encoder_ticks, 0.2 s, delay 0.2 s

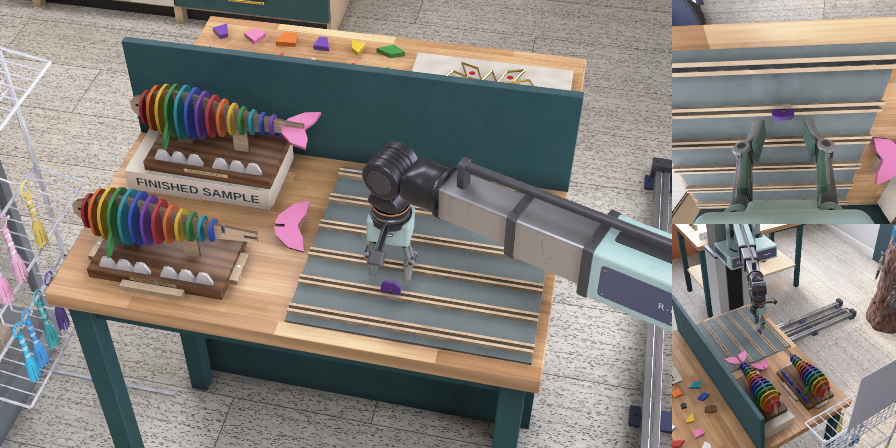R joints 20 88 102 102 0 -88 69, 672 -231 71, 1 0 -100, 100 1 1, 48. Torso joints 654. Base. Camera 412 955 1384, 20 -68 -70, -97 -25 -4
2281,3053,102,102,2050,1046,2835,48,654,0,0,2048

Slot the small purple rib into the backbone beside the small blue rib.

2281,3043,101,101,2050,1055,2835,48,654,0,0,2048
